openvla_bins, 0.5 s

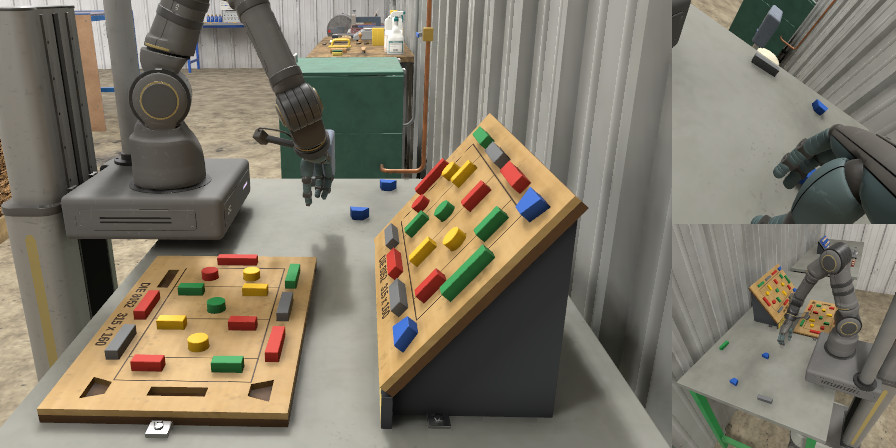R -41 -53 1195, -7 92 38, 41 -32 85, 36, tips 12 15 104, 17 64 106, 4 63 105. Base. Camera 433, -1 -94 -34

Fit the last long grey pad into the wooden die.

125 96 216 129 96 120 113 128 128 128 128 128 128 128 128 128 128 128 128
